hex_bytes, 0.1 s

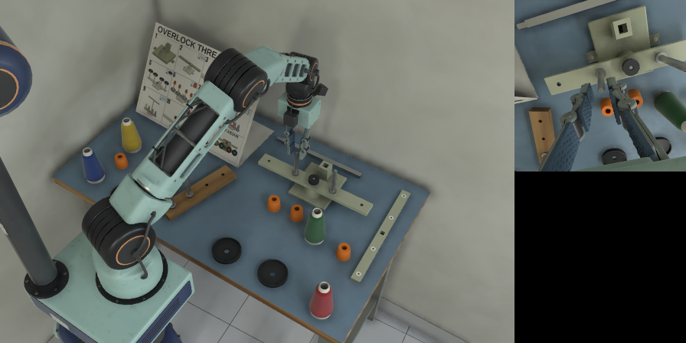R 99 1172 1098, 1 100 -1, 84 -1 -55, 24. Base. Camera 2083, -1 75 66, 100 1 0

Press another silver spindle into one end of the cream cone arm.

77C76E7BD8017F77CBD40800800800
